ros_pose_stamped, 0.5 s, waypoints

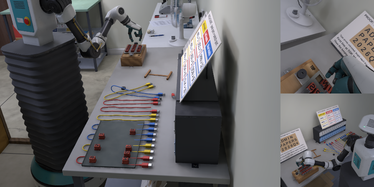R 477 -344 962, 0 0 -100, 68 -73 0, 22, tips 15 21 124, 15 73 126, 6 43 74, -10 41 66, -22 39 59. Base. Camera -1094 -1350 1570, 74 47 -48, 51 -86 -7
pose: {position: {x: 0.4770, y: -0.3441, z: 0.9623}, orientation: {x: -0.931, y: -0.364, z: -0.001, w: 0.001}}
gripper: {position: 0.0217}
thumb: {thumb_x: 0.0146, thumb_y: 0.0212, thumb_z: 0.1241}
index: {index_x: 0.0147, index_y: 0.0728, index_z: 0.1256}
middle: {middle_x: 0.0063, middle_y: 0.0430, middle_z: 0.0736}
ring: {ring_x: -0.0096, ring_y: 0.0407, ring_z: 0.0656}
little: {little_x: -0.0216, little_y: 0.0387, little_z: 0.0592}
base: {forward: 0.0000, left: 0.0000, turn_left: 0.000}

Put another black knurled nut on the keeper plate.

pose: {position: {x: 0.4466, y: -0.3646, z: 0.9630}, orientation: {x: -0.807, y: -0.590, z: -0.003, w: -0.002}}
gripper: {position: 0.0218}
thumb: {thumb_x: 0.0143, thumb_y: 0.0213, thumb_z: 0.1241}
index: {index_x: 0.0146, index_y: 0.0723, index_z: 0.1256}
middle: {middle_x: 0.0062, middle_y: 0.0432, middle_z: 0.0739}
ring: {ring_x: -0.0096, ring_y: 0.0407, ring_z: 0.0657}
little: {little_x: -0.0212, little_y: 0.0388, little_z: 0.0588}
base: {forward: -0.0004, left: 0.0002, turn_left: 0.000}
